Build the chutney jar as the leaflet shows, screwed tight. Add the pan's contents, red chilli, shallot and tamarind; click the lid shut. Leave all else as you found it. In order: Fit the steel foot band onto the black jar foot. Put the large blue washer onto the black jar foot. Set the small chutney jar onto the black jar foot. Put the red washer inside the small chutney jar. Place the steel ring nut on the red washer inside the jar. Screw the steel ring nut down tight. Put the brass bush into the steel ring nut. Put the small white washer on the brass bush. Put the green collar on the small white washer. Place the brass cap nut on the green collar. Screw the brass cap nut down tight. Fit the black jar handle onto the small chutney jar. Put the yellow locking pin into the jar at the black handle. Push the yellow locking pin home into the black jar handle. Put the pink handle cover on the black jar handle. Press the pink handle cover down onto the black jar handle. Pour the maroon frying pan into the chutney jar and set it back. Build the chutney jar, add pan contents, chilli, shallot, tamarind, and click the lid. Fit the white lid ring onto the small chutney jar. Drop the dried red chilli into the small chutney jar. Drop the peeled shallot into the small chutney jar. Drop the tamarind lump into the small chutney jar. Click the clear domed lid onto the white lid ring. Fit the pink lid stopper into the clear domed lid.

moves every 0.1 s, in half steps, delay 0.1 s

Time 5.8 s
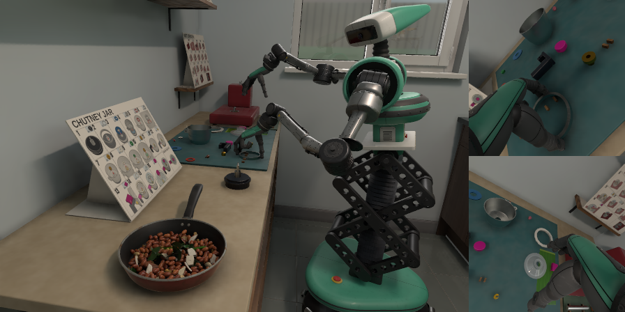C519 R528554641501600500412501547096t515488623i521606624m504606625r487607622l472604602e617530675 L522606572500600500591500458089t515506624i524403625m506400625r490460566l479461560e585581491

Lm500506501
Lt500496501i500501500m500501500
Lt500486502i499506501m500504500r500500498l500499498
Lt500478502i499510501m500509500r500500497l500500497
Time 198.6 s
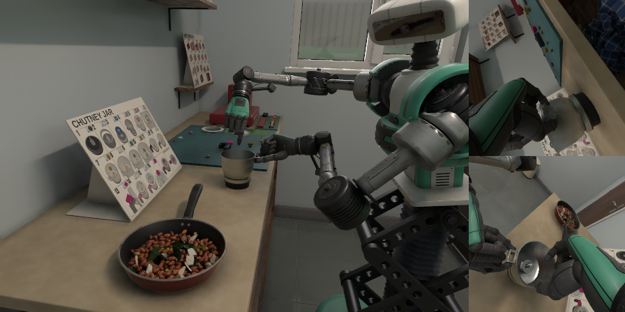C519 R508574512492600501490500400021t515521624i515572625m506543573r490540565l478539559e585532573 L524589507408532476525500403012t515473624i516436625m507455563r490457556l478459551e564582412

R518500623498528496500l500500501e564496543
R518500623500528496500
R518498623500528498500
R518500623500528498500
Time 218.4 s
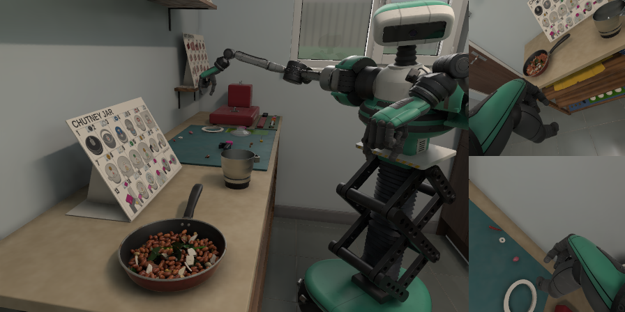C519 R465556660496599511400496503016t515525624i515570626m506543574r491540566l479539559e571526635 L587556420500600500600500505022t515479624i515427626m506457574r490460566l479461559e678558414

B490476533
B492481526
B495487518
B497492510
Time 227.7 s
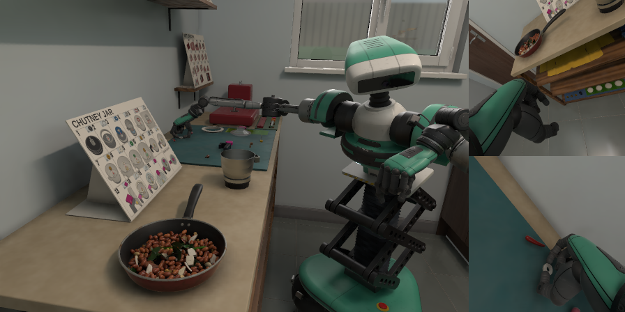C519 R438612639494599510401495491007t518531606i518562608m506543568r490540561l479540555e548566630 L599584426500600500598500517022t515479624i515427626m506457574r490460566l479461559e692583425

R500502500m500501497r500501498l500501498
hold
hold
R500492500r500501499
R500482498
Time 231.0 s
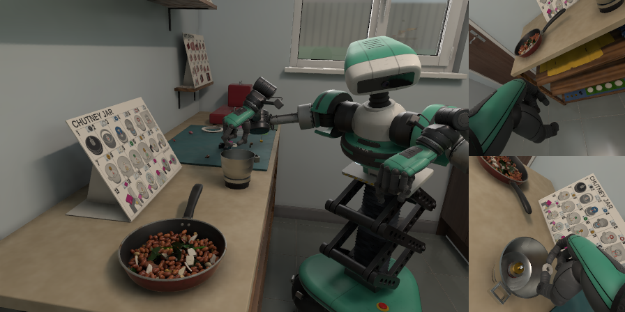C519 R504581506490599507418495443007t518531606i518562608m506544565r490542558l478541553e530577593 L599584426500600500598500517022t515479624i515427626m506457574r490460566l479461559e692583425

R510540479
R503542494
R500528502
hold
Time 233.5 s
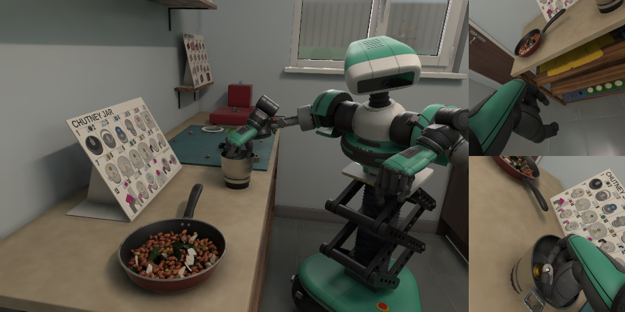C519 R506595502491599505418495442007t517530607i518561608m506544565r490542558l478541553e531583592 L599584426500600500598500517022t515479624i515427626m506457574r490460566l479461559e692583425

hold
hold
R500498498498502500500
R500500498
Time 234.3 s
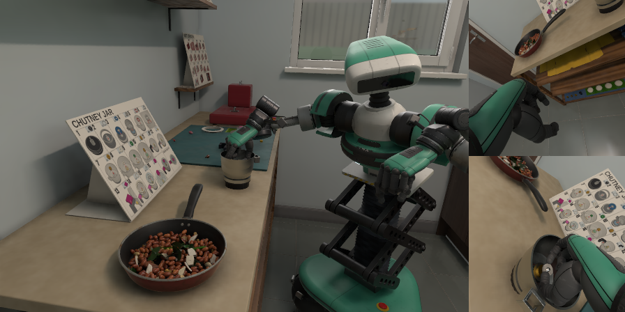C519 R507595502491599504418495443007t517530607i518561608m506544565r490542558l478541553e531583592 L599584426500600500598500517022t515479624i515427626m506457574r490460566l479461559e692583425

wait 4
Ri501496499
Rt500501499i500498499
Rt500499500i500500499
Ri500501499
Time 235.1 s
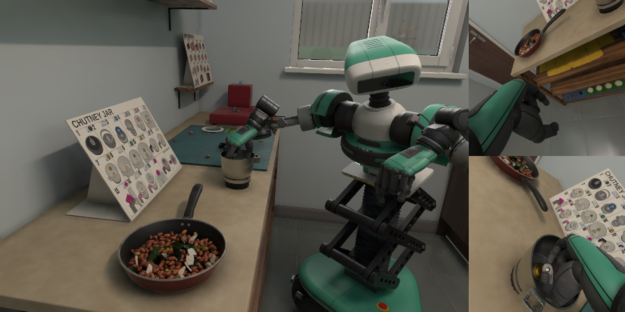C519 R506595502491599504418495443007t517530607i518561608m506544565r490542558l478541553e531583592 L599584426500600500598500517022t515479624i515427626m506457574r490460566l479461559e692583425

Rt500498500i500502500
Rt500497500i500504500
hold
Rt499496500i499505500
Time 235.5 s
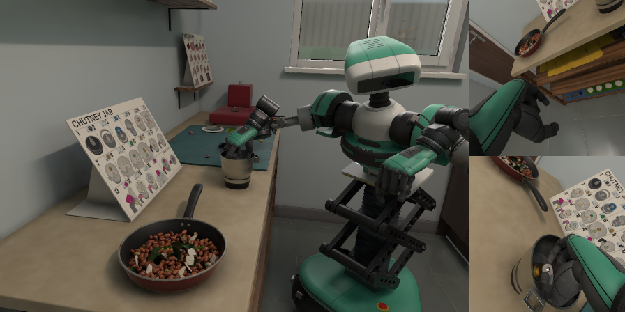C519 R506595502491599504418495443008t517529607i518561607m506544565r490542558l478541553e531583592 L599584426500600500598500517022t515479624i515427626m506457574r490460566l479461559e692583425

hold
Rt500495500i499506501
R500498500i499507502
Rt500495501
Ri499508501
hold
R500486500t500494501i499508501
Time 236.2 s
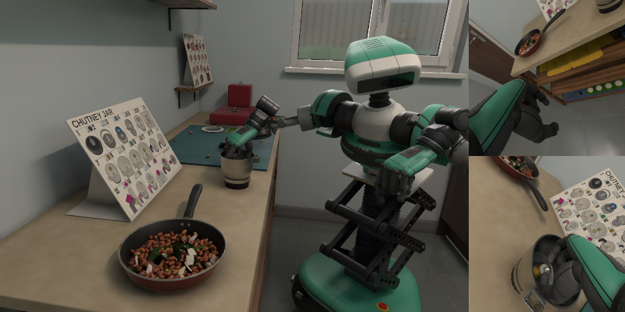C519 R507595502491599504418495443010t517528607i518563608m506544565r490542558l478541553e531583592 L599584426500600500598500517022t515479624i515427626m506457574r490460566l479461559e692583425

R500468500t499494501
R502450500t499493501i499507501
R502446502500498500500t500498499i500500499m500499510r500498508l501498507
R502444502t500503498i501494498m500499508r500498507l501498506
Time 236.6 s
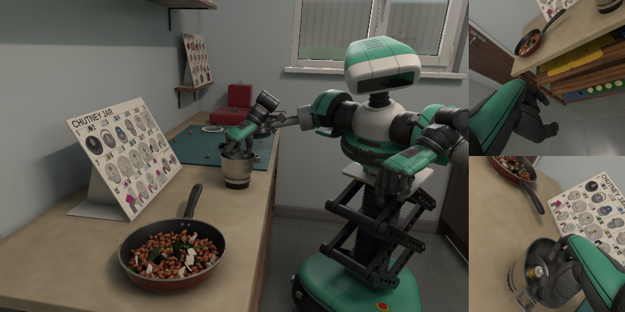C519 R506589501491599504418495443018t517524608i517570608m506544565r490542558l478541553e531581590 L599584426500600500598500517022t515479624i515427626m506457574r490460566l479461559e692583425

R500444500t500506498i501493498m500500503r500499502l500500502
R500458500m500500497r500500497l500500497
Rt501501501i500501501m500500502r500500502l500500502
Rt500499500i500499500m500500503r500500503l500499503
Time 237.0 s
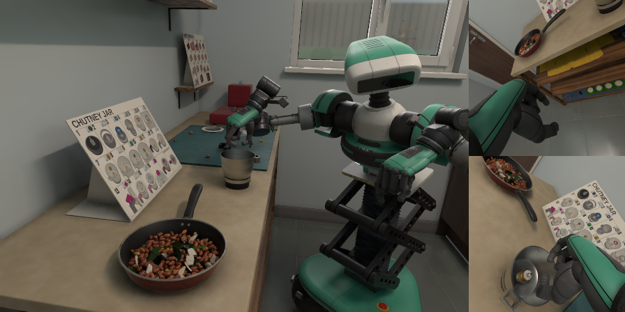C519 R506579502491599504419495442011t517528606i518564606m506543570r490541562l479540556e529577586 L599584426500600500598500517022t515479624i515427626m506457574r490460566l479461559e692583425

Rt500499500i499502501m500501504r500500504
Rt500501500i500501501
R500498500t501500502i500502502m500500501
Rt501493510i498510512
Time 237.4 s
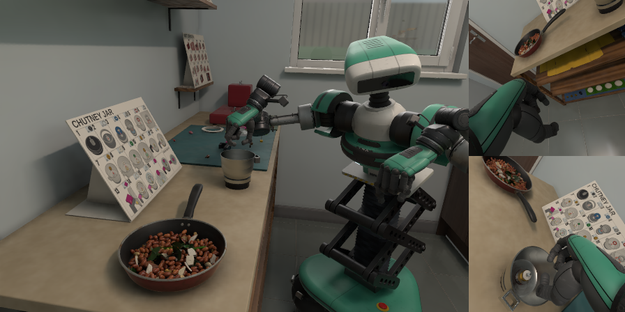C519 R507578502491599504418495442012t517528606i517566608m506544574r490540566l478539559e529577586 L599584426500600500598500517022t515479624i515427626m506457574r490460566l479461559e692583425

Rt500481517i497525517
Rt497467515i498534513
Rt499470507i500527503
Rt500480500
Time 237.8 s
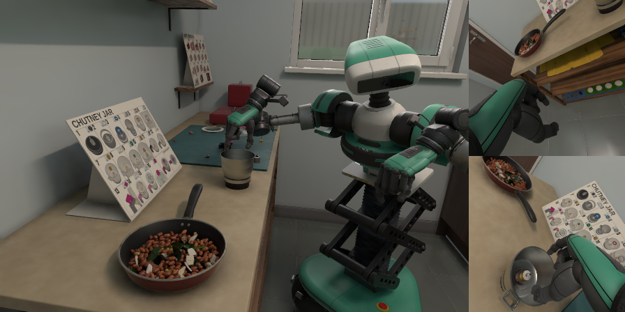C519 R506578502491599504418495442053t516502625i514598626m506543574r490540566l478539559e529577586 L599584426500600500598500517022t515479624i515427626m506457574r490460566l479461559e692583425

Rt499491499i500505499
Ri500501500
hold
Ri501500500
Ri500501500
hold
R500484500500502500500t500509501i500489502
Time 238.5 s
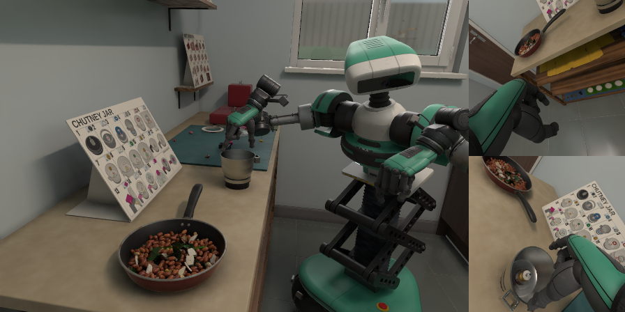C519 R506578502491599504418495442071t515488623i515605624m506543574r490540566l478539559e529577586 L599584426500600500598500517022t515479624i515427626m506457574r490460566l479461559e692583425

R500458500t500515501i500488502
R500426502500502498500t500514501i500489501e491448485
R498400504500504498500t500512500i500490500e491410493
R485390517498506498500t500512500i500489500e497398508
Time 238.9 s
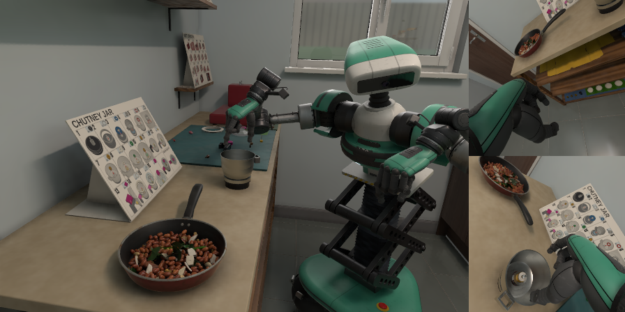C519 R506570502492600504418495443052t515502625i515594626m506543574r490540566l478539559e528572584 L599584426500600500598500517022t515479624i515427626m506457574r490460566l479461559e692583425

R465398537498506498500t500513500i500489500e504414522
R441428559498506498500t500512500i500489500e507448538
R424460576498506498500t500510500i500489500e510478553
R413488585498506498500t500499500i500498500
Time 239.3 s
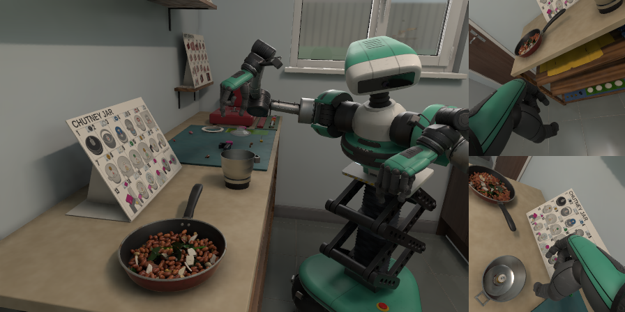C519 R499550508493600504415496447031t515516625i515580626m506543574r490540566l478539559e528554588 L599584426500600500598500517022t515479624i515427626m506457574r490460566l479461559e692583425

R411496588498504498500t500504499i500493499m500500498r500500498l501501499
R411502588498504498500t500501500i500496500m500500501r499500500l501500500
R413498587498506500500t500504500m500500501r500500501
R413498587500506500500t500502500i500498500m500500501r500500501
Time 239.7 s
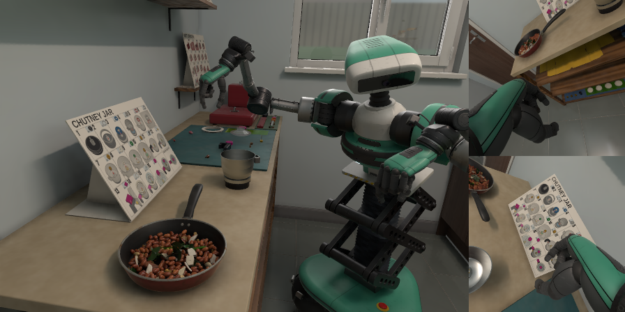C519 R480548527495600503413497450022t515521624i515572625m506543573r490540565l479539559e530555598 L599584426500600500598500517022t515479624i515427626m506457574r490460566l479461559e692583425

R413498587500506500500t500507499i500492499m500500497r500500498l500501498
R411498588498506500500t500501500i499500500m500501500r499500500l500500501e503488510
R411500588498506500500m500500501r500500501l500500501e500480502
R411502586498506500500e499482490
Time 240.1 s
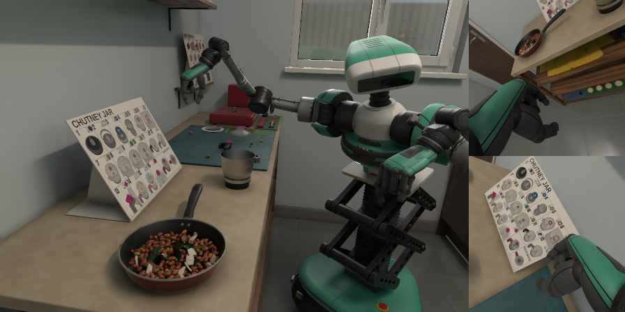C519 R461548545496600502411498454015t515525624i515567625m506543572r490540565l479539558e531554601 L599584426500600500598500517022t515479624i515427626m506457574r490460566l479461559e692583425

R412506583498506500500i500501500e496482474
R422528577500506500500e498488480
R435562563500506500500
R453590544500506500500
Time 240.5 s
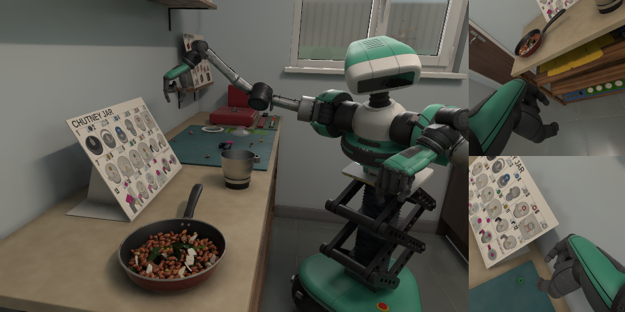C519 R443552563498600501410499457019t515523624i515571626m506543574r490540566l479539560e531550597 L599584426500600500598500517022t515479624i515427626m506457574r490460566l479461559e692583425

R474612522500506500500
R491620507500506500500
R498624500500506500500
R500620498498506500500
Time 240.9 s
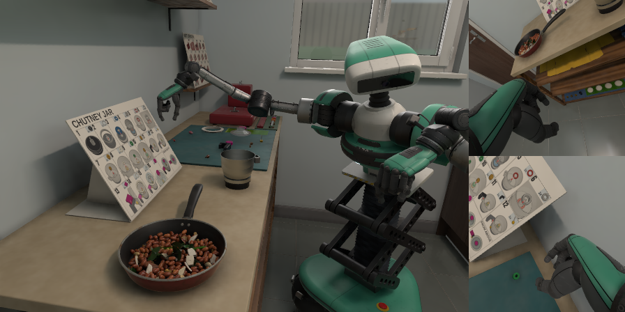C519 R437574569499600501408500461019t515523624i515571626m506543574r490540566l479539560e531560603 L599584426500600500598500517022t515479624i515427626m506457574r490460566l479461559e692583425

R502610498498506498500
R502592500
R500566500
R500540500498502500500
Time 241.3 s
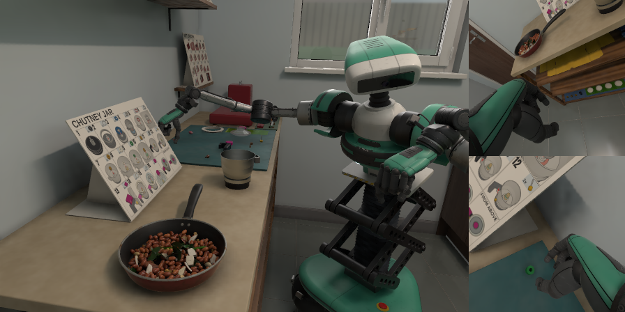C519 R437597569500600500406500465019t515523624i515571626m506543574r490540566l479539560e534569610 L599584426500600500598500517022t515479624i515427626m506457574r490460566l479461559e692583425

hold
hold
hold
hold
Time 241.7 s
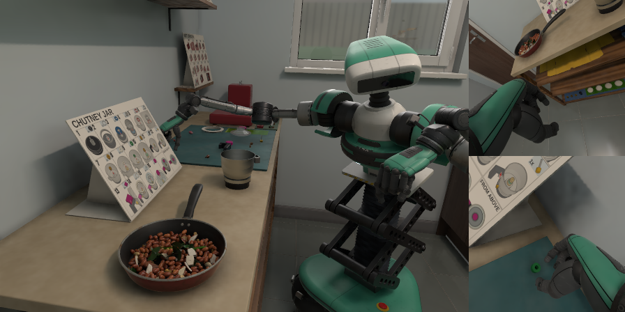C519 R437602569500600500406500466019t515523624i515571626m506543574r490540566l479539560e535571611 L599584426500600500598500517022t515479624i515427626m506457574r490460566l479461559e692583425

R500500500
R500502498
R500504496
R500506494
R500506494
R500506494
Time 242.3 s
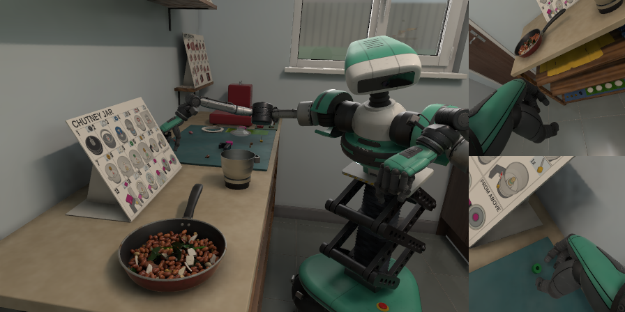C519 R437603568500600500406500466019t515523624i515571626m506543574r490540566l479539560e535571611 L599584426500600500598500517022t515479624i515427626m506457574r490460566l479461559e692583425

R502508494e498498500
R502508494e498496500
R500506496
R500508498
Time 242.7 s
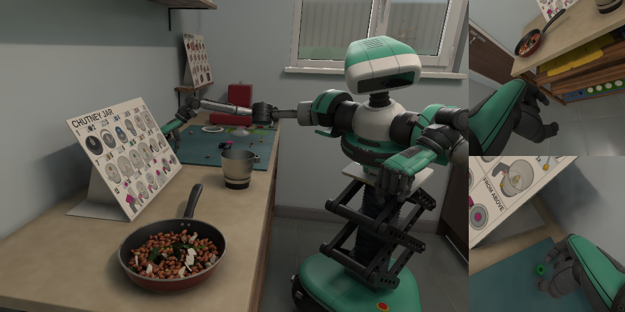C519 R437605567500600500406500466019t515523624i515571626m506543574r490540566l479539560e535571611 L599584426500600500598500517022t515479624i515427626m506457574r490460566l479461559e692583425

R500510500
R500506500
R500504500
R500504500
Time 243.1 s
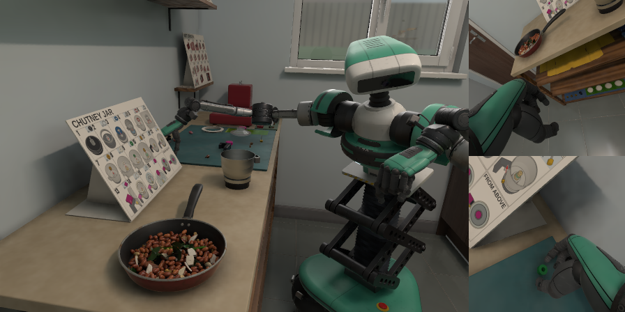C519 R437607567500600500406500466019t515523624i515571626m506543574r490540566l479539560e535572611 L599584426500600500598500517022t515479624i515427626m506457574r490460566l479461559e692583425

hold
R500504500
R500500500
hold
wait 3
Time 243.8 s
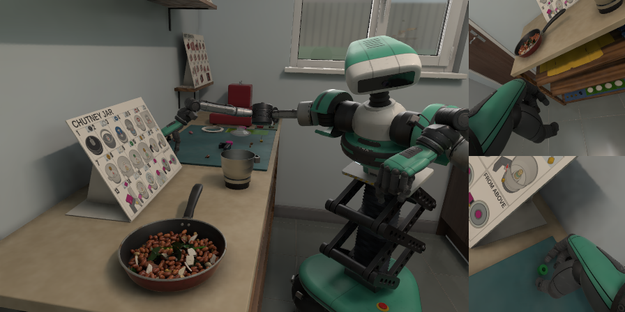C519 R437607567500600500406500466019t515523624i515571625m506543574r490540566l479539560e535572610 L599584426500600500598500517022t515479624i515427626m506457574r490460566l479461559e692583425

Rt499500500
Rt500505500i500495500
hold
Rt500505500i500494500
Rt500504500i500494500
Rt500504500i501494500
